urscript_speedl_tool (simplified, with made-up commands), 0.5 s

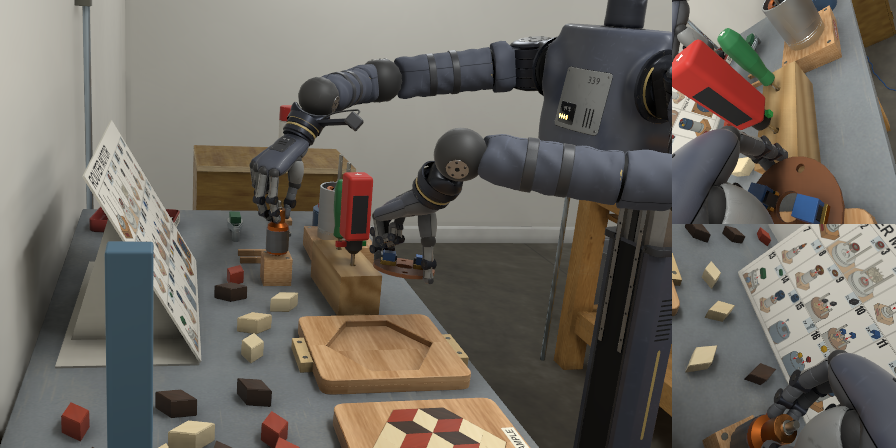R -74 381 1344, 0 100 0, -64 0 -76, 16, tips 15 30 124, 24 61 125, 6 61 126, -10 40 61, -21 40 55. L 134 397 1161, 0 100 0, 60 0 -80, 91, tips 15 6 125, 24 -100 126, 6 -99 126, -10 -43 56, -22 -42 51. Base. Camera 509, 2 28 96, 100 -7 0

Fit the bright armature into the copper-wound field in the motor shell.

right: speedl(in_tool([-0.001, 0.000, -0.092, 0.00, 0.00, 0.00]), a=5)
right: rq_move(254)
right: set_thumb([0.001, 0.006, -0.002])
right: set_index([-0.001, -0.002, -0.002])
right: set_middle([0.001, -0.005, -0.003])
right: set_ring([0.000, 0.002, -0.008])
right: set_little([-0.001, 0.001, -0.004])
left: speedl(in_tool([0.000, 0.000, 0.000, 0.00, 0.00, 0.00]), a=5)
left: rq_move(53)
left: set_thumb([0.000, 0.000, 0.000])
left: set_index([0.000, 0.000, 0.000])
left: set_middle([0.000, 0.000, 0.000])
left: set_ring([0.000, 0.000, 0.000])
left: set_little([0.000, 0.000, 0.000])
set_base([0.000, 0.000, 0.000])
